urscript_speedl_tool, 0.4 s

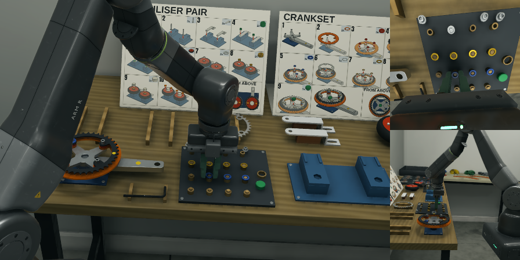R 73 712 849, 0 100 0, 100 0 -1, 17. Base. Camera 737, 3 57 82, 100 -5 0

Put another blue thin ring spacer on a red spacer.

speedl(in_tool([-0.005, -0.065, -0.117, 0.00, 0.00, 0.00]), a=5)
rq_move(227)
set_base([0.000, 0.000, 0.000])
